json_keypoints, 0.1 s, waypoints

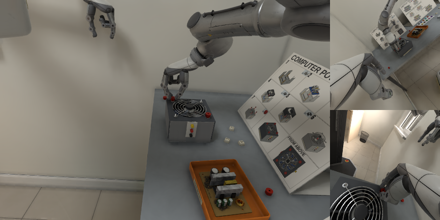R 547 -63 111, -2 2 -100, -37 93 2, 9, tips 16 37 134, 25 62 135, 7 62 135, -11 43 65. L 497 255 272, 0 0 -100, -56 83 0, 31, tips 13 -18 134, 16 -84 136, 7 -47 80, -11 -43 71. Base. Camera -1 -447 438, 69 52 -50, 63 -77 7
{"right": {"points": [549.0, -65.2, 230.6, 552.3, -76.5, 110.3, 541.3, -49.2, 111.0], "thumb": [16.3, 36.8, 134.1], "index": [25.4, 62.3, 135.2], "middle": [6.7, 62.4, 134.8], "ring": [-10.7, 43.5, 65.3]}, "left": {"points": [496.6, 255.6, 392.2, 482.2, 276.5, 272.1, 511.0, 233.9, 272.3], "thumb": [13.2, -17.8, 134.4], "index": [16.3, -84.1, 135.8], "middle": [6.9, -46.8, 79.9], "ring": [-10.8, -43.5, 71.4]}, "base": [0.0, 0.0, 0.000]}

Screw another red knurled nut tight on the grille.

{"right": {"points": [545.5, -67.7, 229.6, 545.4, -72.8, 109.2, 546.1, -52.9, 110.1], "thumb": [17.1, 46.6, 131.5], "index": [24.6, 58.3, 133.2], "middle": [6.5, 57.7, 132.9], "ring": [-10.8, 44.5, 63.1]}, "left": {"points": [497.3, 255.4, 392.2, 482.8, 276.8, 272.2, 511.5, 234.2, 272.2], "thumb": [13.1, -17.8, 134.5], "index": [16.3, -84.0, 135.8], "middle": [6.9, -47.0, 80.0], "ring": [-10.8, -43.6, 70.7]}, "base": [0.6, 0.2, 0.000]}
